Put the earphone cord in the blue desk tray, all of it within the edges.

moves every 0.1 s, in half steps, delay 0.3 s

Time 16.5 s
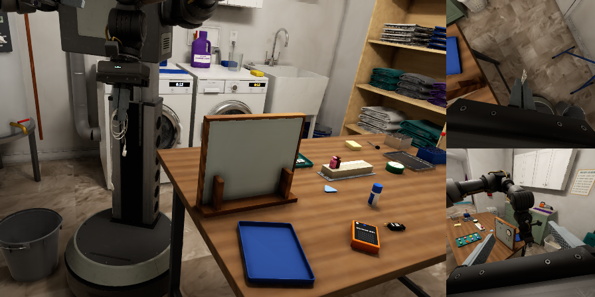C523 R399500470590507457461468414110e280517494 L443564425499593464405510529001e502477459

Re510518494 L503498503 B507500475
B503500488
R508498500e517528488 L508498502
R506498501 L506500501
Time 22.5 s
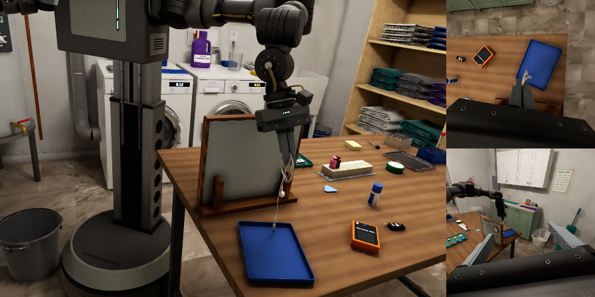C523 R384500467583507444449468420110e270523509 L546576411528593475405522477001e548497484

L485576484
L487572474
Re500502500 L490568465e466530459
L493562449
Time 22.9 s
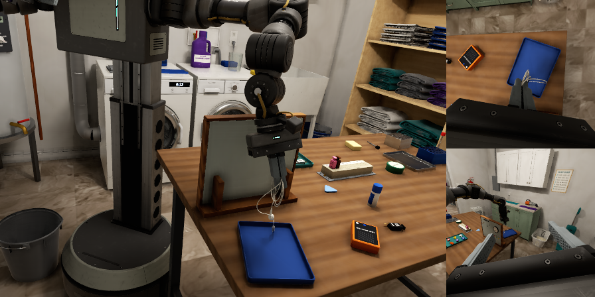C523 R384500467583507444449468420110e270523509 L542591405528593475405522477001e542499474

L497554442
L503550441
L510548449
L517546463
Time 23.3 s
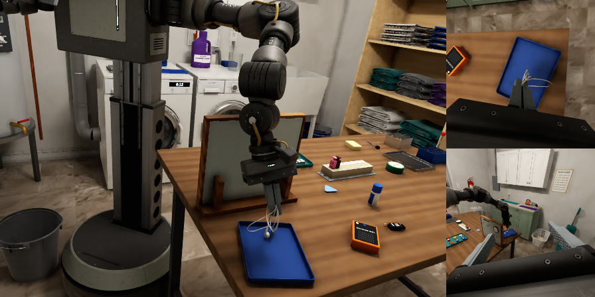C523 R384500467583507444449468420110e270523509 L541602398528593475405522477001e537504467

L520542474
L526540484
L527538488
L524534493
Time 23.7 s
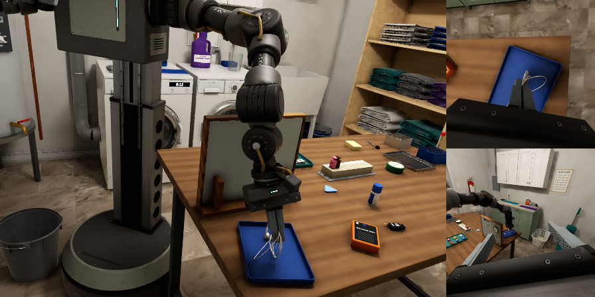C523 R384500467583507444449468420110e270523509 L543611389528593475405522477001e527511458

L517526496
L509514496
hold
L500500500
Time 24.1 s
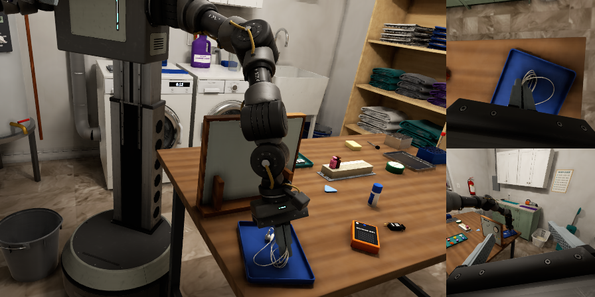C523 R384500467583507444449468420110e270523509 L548619387528593475405522477001e522517455

hold
hold
hold
hold
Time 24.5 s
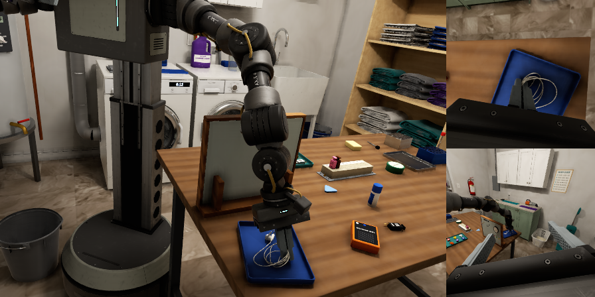C523 R384500467583507444449468420110e270523509 L549620387528593475405522477001e521519455

hold
hold
hold
hold
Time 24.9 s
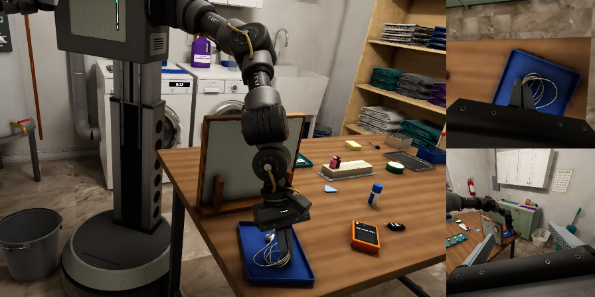C523 R384500467583507444449468420110e270523509 L549620387528593475405522477001e521519455

hold
hold
hold
L500500500500500500523
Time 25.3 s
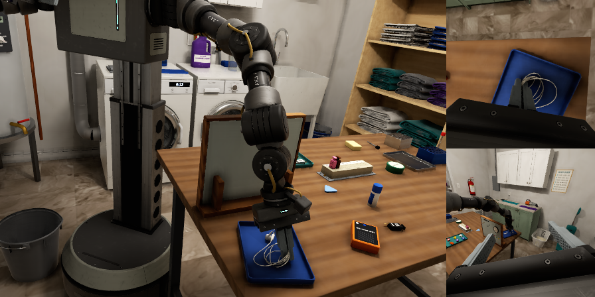C523 R384500467583507444449468420110e270523509 L549620387528593475405522477001e521519455

hold
hold
hold
hold
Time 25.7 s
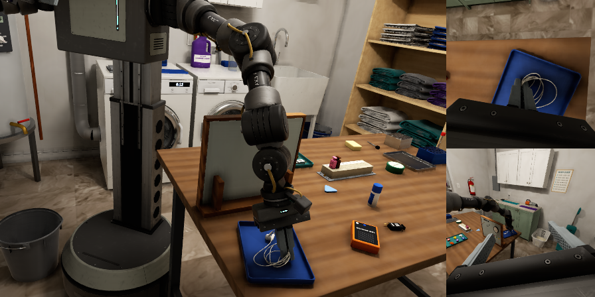C523 R384500467583507444449468420110e270523509 L549620387528593475405522477010e521519455

hold
L498494501
L495482505
L492466508
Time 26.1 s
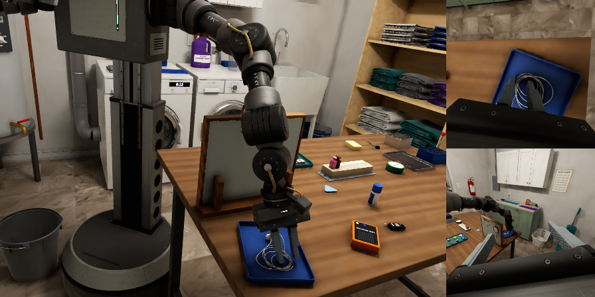C523 R384500467583507444449468420110e270523509 L549620387528593475405522477024e521520455

L489448514
L487426513
L487406513
L487396511
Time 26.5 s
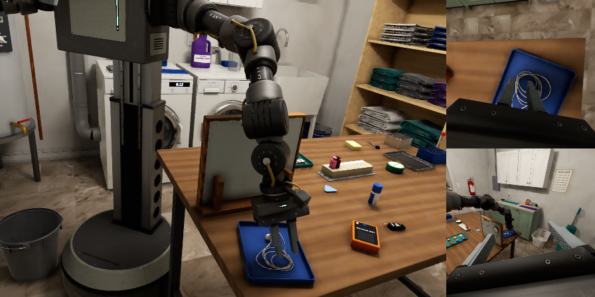C523 R384500467583507444449468420110e270523509 L548616388528593475405522477024e523517456

L489394512
L489408510
L494434507
L497462503
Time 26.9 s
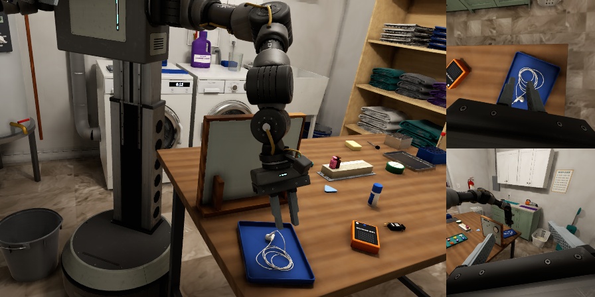C523 R384500467583507444449468420110e270523509 L545598390528593474405522477024e531506461

hold
L500496500
hold
hold
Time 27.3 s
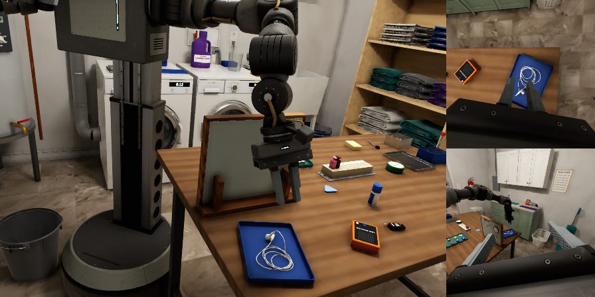C523 R384500467583507444449468420110e270523509 L544586391528593474405522477024e534500465

hold
hold
hold
hold
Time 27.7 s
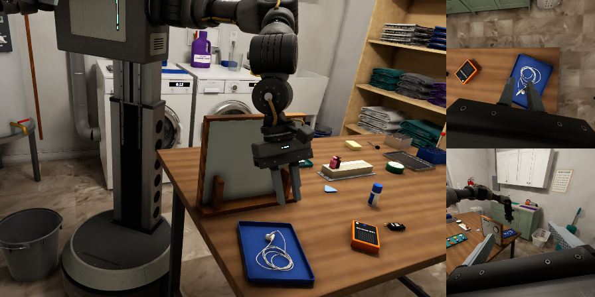C523 R384500467583507444449468420110e270523509 L544586391528593475405522477024e534499465

hold
hold
hold
hold
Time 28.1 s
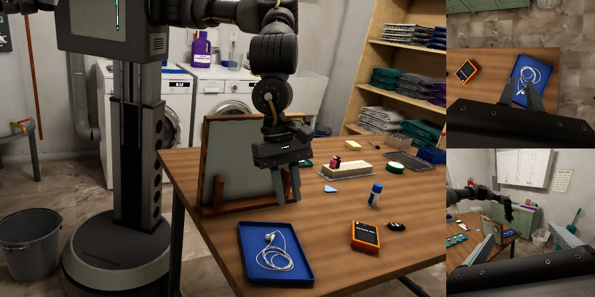C523 R384500467583507444449468420110e270523509 L544586391528593475405522477024e534499465

hold
hold
hold
hold
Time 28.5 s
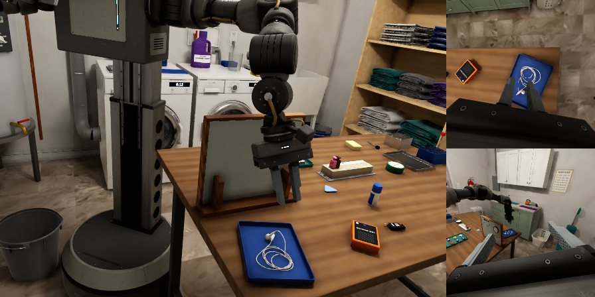C523 R384500467583507444449468420110e270523509 L544586391528593475405522477024e534499465

hold
hold
hold
hold
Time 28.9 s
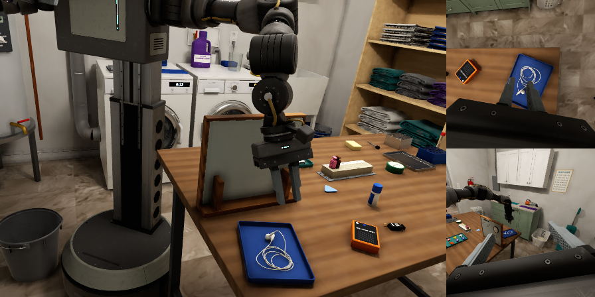C523 R384500467583507444449468420110e270523509 L544586391528593475405522477024e534499465

done
